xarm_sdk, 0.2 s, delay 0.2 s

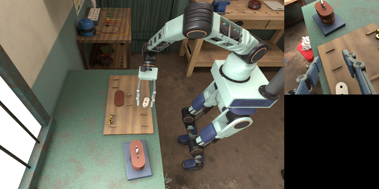R 482 93 110, 9 72 -68, 99 -14 -2, 55. Base. Camera 533 640 814, -4 -65 -76, -100 2 3
arm.set_servo_cartesian([482.2, 92.8, 109.5, -178.6, -46.8, 80.9])
arm.set_gripper_position(341)
base.move(0.0, 0.0, 0.0)

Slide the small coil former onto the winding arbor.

arm.set_servo_cartesian([466.6, 8.6, 94.4, -178.7, -48.7, 74.5])
arm.set_gripper_position(332)
base.move(-0.1, 0.0, 0.0)
